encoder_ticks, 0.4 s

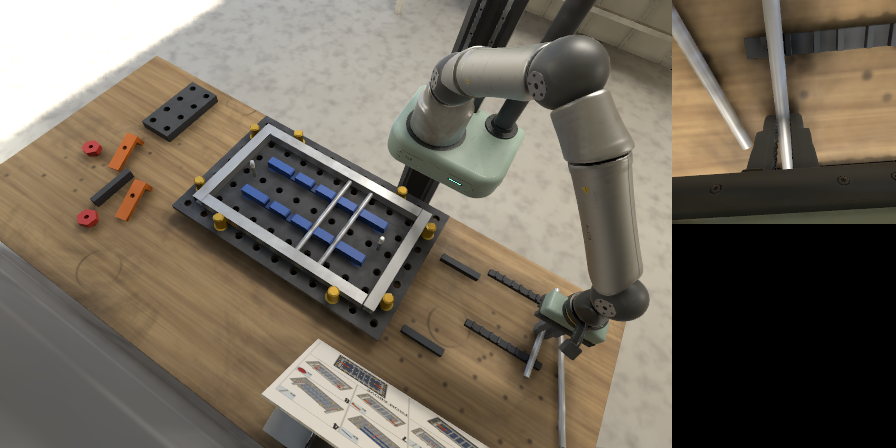R joints -34 44 21 93 -20 48 65, 409 428 22, 0 0 -100, -2 -100 0, 11. Torso joints 520. Base. Camera 838 110 807, -45 -21 -87, -52 85 7
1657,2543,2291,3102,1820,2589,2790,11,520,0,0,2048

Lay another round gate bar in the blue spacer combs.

1695,2469,2333,3095,1840,2672,2770,0,520,0,0,2048
